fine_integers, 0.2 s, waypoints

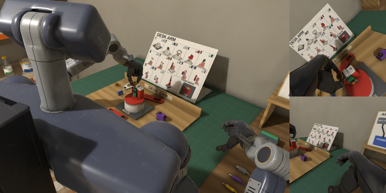R 382 -329 151, 29 53 -80, 94 -3 33, 68, tips 15 5 124, 24 89 125, 6 88 125, -10 40 66, -22 39 59. L 587 116 145, -1 1 -100, -91 42 2, 8, tips 15 -31 124, 15 -65 125, 7 -43 67, -10 -40 59, -22 -40 54. Base. Camera -221 -310 657, 76 35 -55, 43 -90 3
38188,-32884,15057,-19372,-20733,-9271,6793,1523,531,12399,2419,8851,12546,634,8797,12518,-988,4024,6602,-2158,3928,5919,58688,11630,14495,16818,-26448,-210,786,1543,-3092,12426,1519,-6472,12509,657,-4283,6700,-956,-4043,5912,-2169,-4034,5400,0,0,0

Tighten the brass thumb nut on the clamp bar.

38207,-32903,15045,-19367,-20721,-9276,6816,1542,554,12400,2416,8866,12545,629,8786,12522,-989,4031,6599,-2115,3909,5858,58662,11538,14538,22400,-22049,-157,0,1543,-3692,12326,1619,-6072,12409,657,-4383,7400,-956,-4043,6512,-2069,-3934,5900,4,-1,-2
